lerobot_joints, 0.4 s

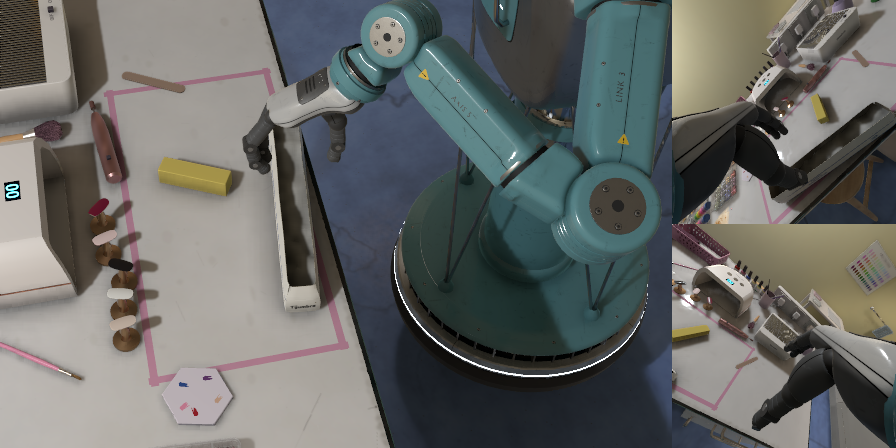R joints 118 18 -92 112 -111 90 -86, 491 -11 257, 0 0 -100, 100 0 0, 96, tips 15 -12 123, 21 106 124, 4 106 125. L joints 28 61 -16 137 45 -87 46, 446 293 138, -1 0 -100, -100 2 1, 66, tips 15 -9 125, 21 -88 126, 4 -91 125. Torso joints 229. Camera 552 1171 1112, -11 -62 -78, -99 14 3
{"right_j1.pos": 117.7, "right_j2.pos": 17.9, "right_j3.pos": -92.1, "right_j4.pos": 111.8, "right_j5.pos": -111.4, "right_j6.pos": 89.6, "right_j7.pos": -85.7, "right_grip.pos": 100, "right_thumb_x.pos": 15.0, "right_thumb_y.pos": -12.0, "right_thumb_z.pos": 123.1, "right_index_x.pos": 21.2, "right_index_y.pos": 105.6, "right_index_z.pos": 124.3, "right_middle_x.pos": 4.0, "right_middle_y.pos": 106.3, "right_middle_z.pos": 125.3, "left_j1.pos": 28.1, "left_j2.pos": 61.2, "left_j3.pos": -16.0, "left_j4.pos": 137.4, "left_j5.pos": 44.9, "left_j6.pos": -87.0, "left_j7.pos": 46.2, "left_grip.pos": 68, "left_thumb_x.pos": 15.4, "left_thumb_y.pos": -8.7, "left_thumb_z.pos": 125.0, "left_index_x.pos": 21.1, "left_index_y.pos": -87.7, "left_index_z.pos": 126.1, "left_middle_x.pos": 4.2, "left_middle_y.pos": -90.8, "left_middle_z.pos": 125.3, "t1.pos": 229.1}

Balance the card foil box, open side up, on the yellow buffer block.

{"right_j1.pos": 117.7, "right_j2.pos": 18.0, "right_j3.pos": -92.1, "right_j4.pos": 111.8, "right_j5.pos": -111.3, "right_j6.pos": 89.5, "right_j7.pos": -85.7, "right_grip.pos": 100, "right_thumb_x.pos": 15.0, "right_thumb_y.pos": -12.0, "right_thumb_z.pos": 123.1, "right_index_x.pos": 21.2, "right_index_y.pos": 105.6, "right_index_z.pos": 124.3, "right_middle_x.pos": 4.0, "right_middle_y.pos": 106.3, "right_middle_z.pos": 125.3, "left_j1.pos": 26.4, "left_j2.pos": 55.7, "left_j3.pos": -23.0, "left_j4.pos": 133.9, "left_j5.pos": 35.2, "left_j6.pos": -83.3, "left_j7.pos": 45.5, "left_grip.pos": 76, "left_thumb_x.pos": 15.3, "left_thumb_y.pos": -2.7, "left_thumb_z.pos": 124.6, "left_index_x.pos": 21.1, "left_index_y.pos": -90.9, "left_index_z.pos": 125.5, "left_middle_x.pos": 4.2, "left_middle_y.pos": -91.6, "left_middle_z.pos": 125.3, "t1.pos": 229.1}
